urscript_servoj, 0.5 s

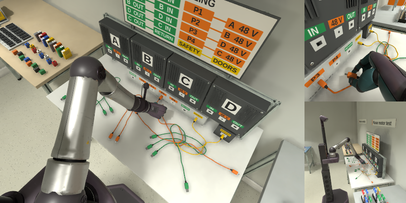R joints -31 70 -15 90 88 -30 23, 645 73 884, 56 13 -82, 23 -97 0, 4, tips 16 33 124, 16 58 125, 7 45 62, -10 43 56, -22 42 51. Torso joints 825. Base. Camera 155 -194 1760, 46 32 -83, 60 -80 3
servoj([-0.5427, 1.2152, -0.2648, 1.5701, 1.5439, -0.5317, 0.4023])
rq_move(246)
set_thumb([0.016, 0.033, 0.124])
set_index([0.016, 0.058, 0.125])
set_middle([0.007, 0.045, 0.062])
set_ring([-0.010, 0.043, 0.056])
set_little([-0.022, 0.042, 0.051])
set_torso([0.825])
set_base([0.000, 0.000, 0.0000])

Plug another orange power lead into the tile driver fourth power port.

servoj([-0.4137, 1.3340, -0.1312, 1.2740, 1.9041, -0.7493, 0.1051])
rq_move(255)
set_thumb([0.017, 0.041, 0.122])
set_index([0.017, 0.050, 0.122])
set_little([-0.021, 0.042, 0.051])
